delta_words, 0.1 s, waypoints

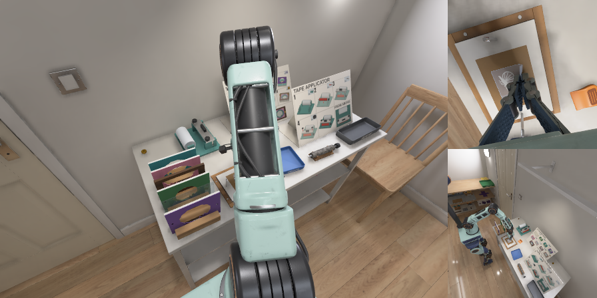R 72 726 565, -1 100 2, -48 -3 87, 1. Base. Head -29 46. Camera 766, 0 72 70, 100 0 0

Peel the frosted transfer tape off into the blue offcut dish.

R right 4 near 8 tipaway 0 close 1 B500500500 E501500
